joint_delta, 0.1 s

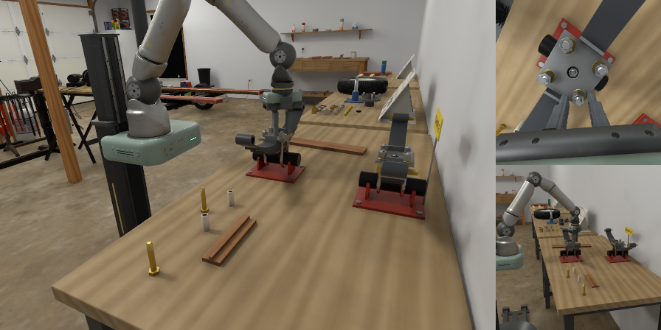R joints -6 27 0 107 0 46 58, 526 58 957, -1 1 -100, 78 62 0, 28. Torso joints 533. Base. Camera 829 -833 1216, -40 84 -37, 91 42 -3

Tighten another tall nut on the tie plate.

R497498498504496496504472 B500500500
